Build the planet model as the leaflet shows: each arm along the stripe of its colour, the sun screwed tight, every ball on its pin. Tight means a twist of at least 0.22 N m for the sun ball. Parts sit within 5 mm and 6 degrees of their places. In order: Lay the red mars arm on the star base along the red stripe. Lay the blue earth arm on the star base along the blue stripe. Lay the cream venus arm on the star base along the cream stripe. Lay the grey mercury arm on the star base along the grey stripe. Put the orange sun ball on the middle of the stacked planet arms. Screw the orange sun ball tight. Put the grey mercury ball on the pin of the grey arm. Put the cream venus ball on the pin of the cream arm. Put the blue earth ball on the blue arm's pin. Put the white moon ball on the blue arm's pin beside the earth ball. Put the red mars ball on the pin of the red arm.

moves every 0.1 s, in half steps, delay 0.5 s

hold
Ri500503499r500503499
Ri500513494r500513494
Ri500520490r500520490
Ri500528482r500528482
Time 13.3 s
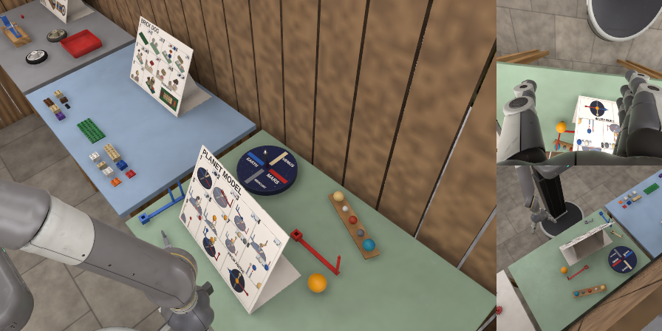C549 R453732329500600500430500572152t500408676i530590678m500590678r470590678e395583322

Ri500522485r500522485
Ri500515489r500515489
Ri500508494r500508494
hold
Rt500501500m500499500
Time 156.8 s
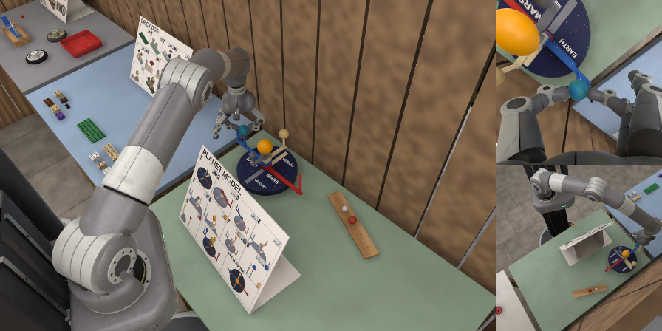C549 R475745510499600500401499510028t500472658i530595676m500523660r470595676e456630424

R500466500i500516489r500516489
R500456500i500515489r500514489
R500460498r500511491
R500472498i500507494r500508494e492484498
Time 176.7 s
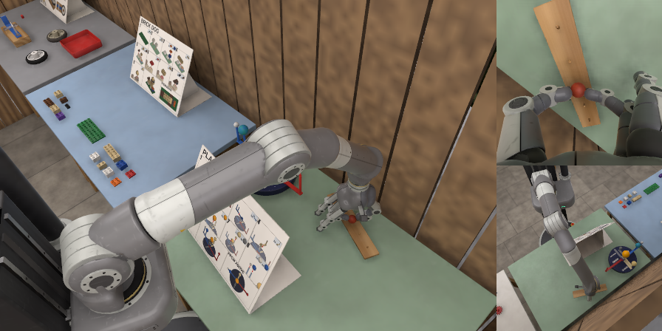C549 R560771427499600500400499501020t500476658i530600674m500519660r470600674e504637379

R414426547500486500500
R424424557500484502500e451436522
R429424563498482502500
R429430571498482502500
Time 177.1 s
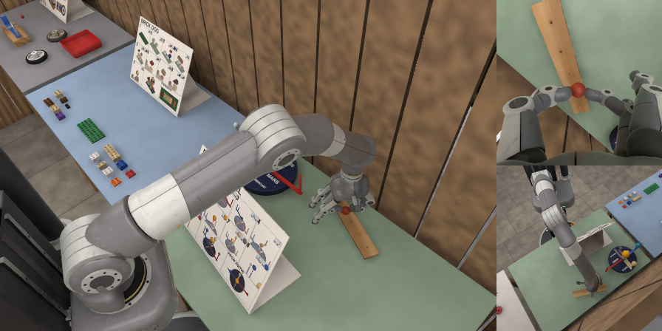C549 R551760431499600500400499497020t500476658i530596676m500519660r470599675e499624379

R435448566498484502500
R448474552500486502500
R467498535500492502500
R485512513
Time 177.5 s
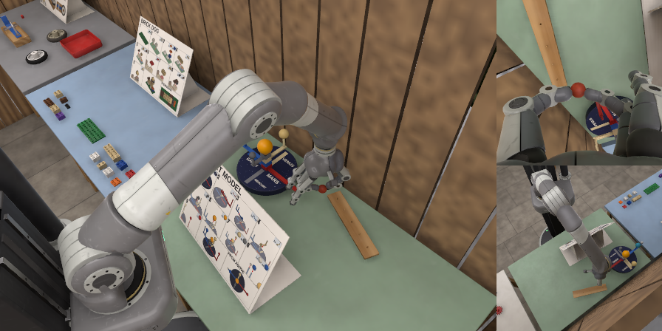C549 R533743443500600500401500485020t500476658i530595676m500519660r470597676e488609384

R498514502500498500500
hold
hold
hold
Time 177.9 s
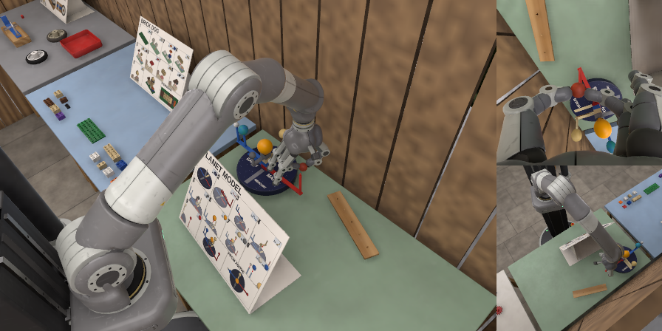C549 R522736455499600500403499476020t500476658i530595676m500519660r470597676e483606389

hold
hold
hold
hold
R500510500
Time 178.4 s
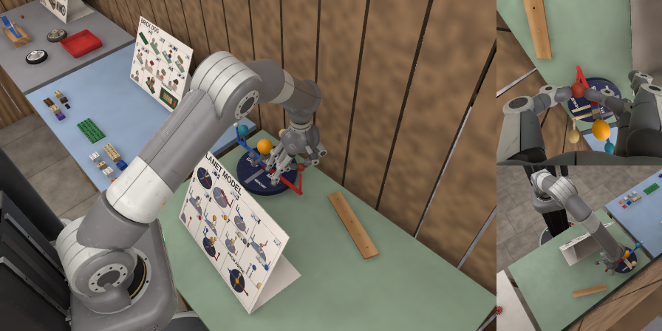C549 R521738455499600500403499475020t500476658i530595676m500519660r470597676e483607389

R500518500
R500520500
R500516500
R500514500
R500512500
R500510500
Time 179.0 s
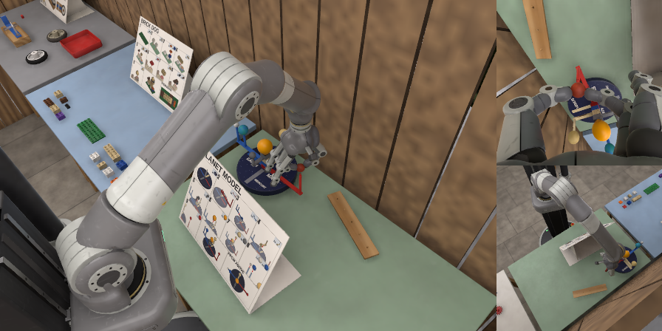C549 R521740455499600500403499475020t500476658i530595676m500519660r470597676e484608390

R498508500
hold
hold
R500500500
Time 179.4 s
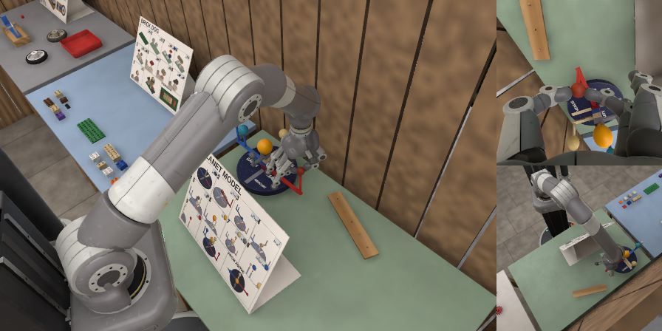C549 R522743455499600500403499475020t500476658i530595676m500519660r470597676e485610391

hold
hold
R500504500
R500508500
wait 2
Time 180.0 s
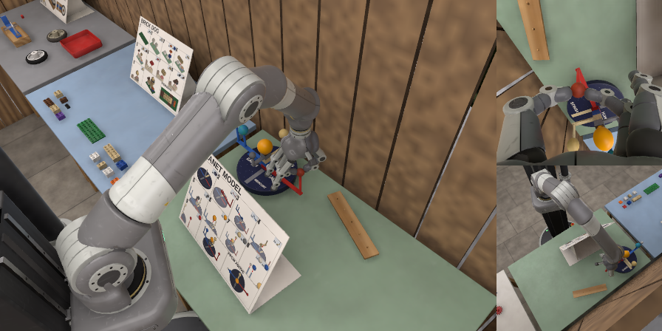C549 R521745455499600500403499475020t500476658i530595676m500519660r470597676e485610391

Rt500504499m500495498r500499500
Rt500501499m500498499
R500500498t500499500m500501500r500501500
R500498498t500498500m500502500r500501500
R500498500t500496500m500504500
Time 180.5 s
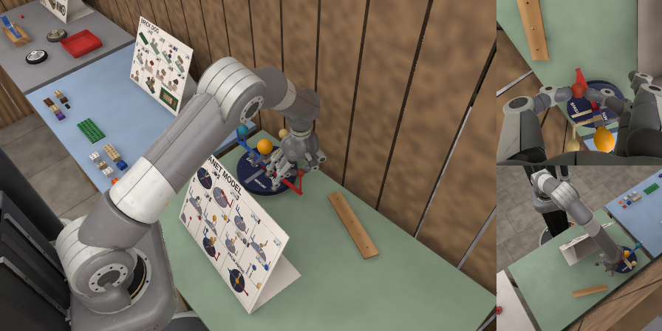C549 R521745455499600500403499475020t500476658i530595676m500519659r470597676e485611391

R500496500t500495500m500505500
R500488500t500488501i500514492m500513500r500513492
R500474500t500486507i500517491m500520512r500520487
R500454500t500477518i500517490m500520517r500520487
R500436500t500482516i500516489m500514514r500515489
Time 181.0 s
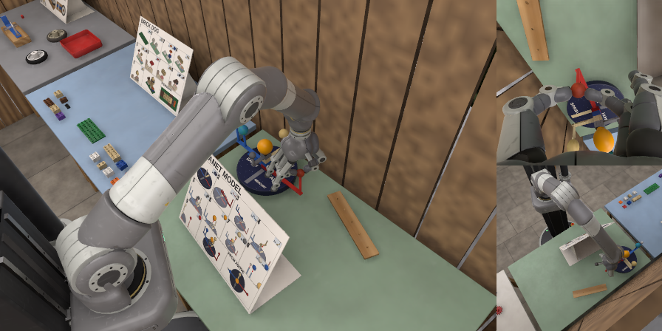C549 R521745455499600500403499475022t500475658i530595676m500520659r470597676e485611391

R500414500500494500500i500512491m500511508r500510492
R500398498500488500500i500510492
R500396498500484500500t500498502i500505495m500504502r500504497
R500406500498480502500t500501500i500503497r500502498
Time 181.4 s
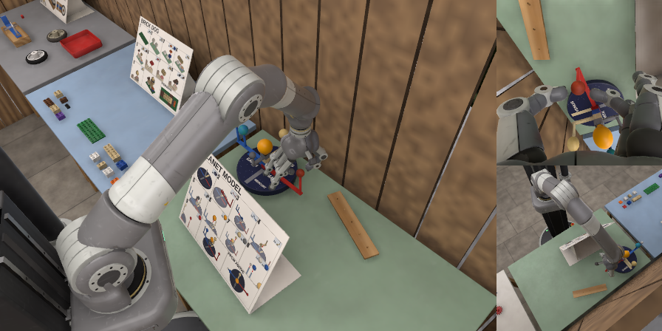C549 R521741455499600500403499475049t500463661i530609669m500536666r470610668e484607389

R502432500498484502500t500501499i500503497
R502460500500490502500i500503497
R500480500500494500500r500504496
Ri500503497r500505496
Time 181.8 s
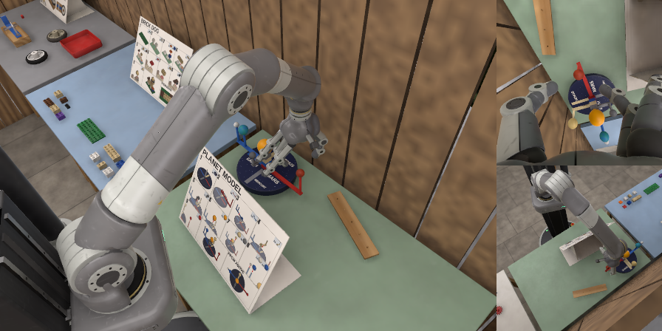C549 R521721455500600500405500469080t500446677i530622659m500550678r470623658e479597383

Ri500503497
Rr500504496
Ri500503497
Ri500503497r500501499
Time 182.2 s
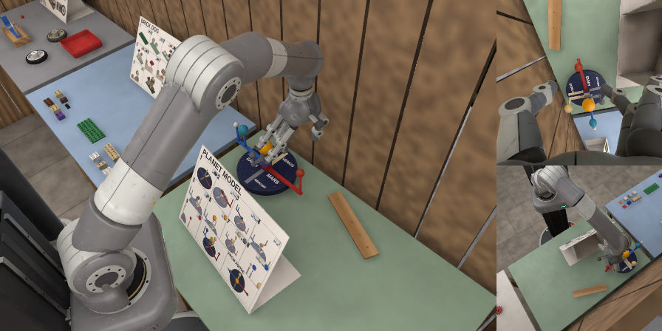C549 R522708455499600500409499459080t500447676i530621660m500551678r470620661e476593380

Ri500503497
Ri500506494
hold
R500500500
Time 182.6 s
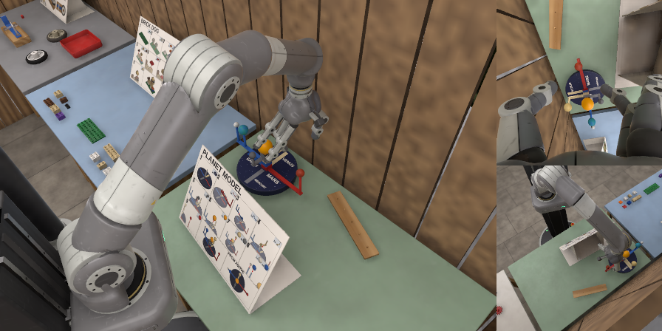C549 R521708455499600500409499459080t500447676i530619662m500551678r470624657e476593380

hold
hold
hold
hold
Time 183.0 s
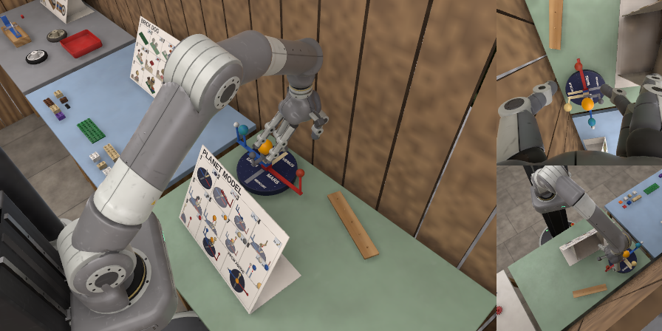C549 R521708455499600500409499459080t500447676i530618663m500551678r470625656e476593380

hold
hold
hold
hold
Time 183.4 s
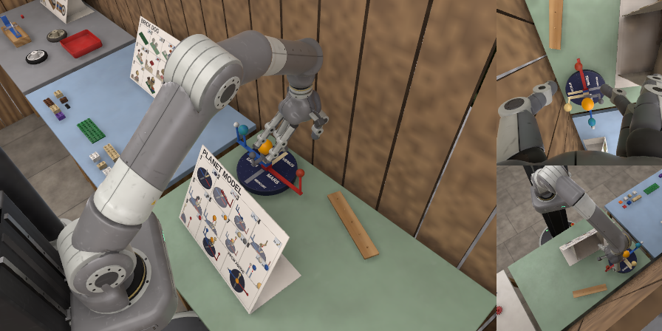C549 R521708455499600500409499459080t500447676i530619662m500551678r470625656e476593381

done
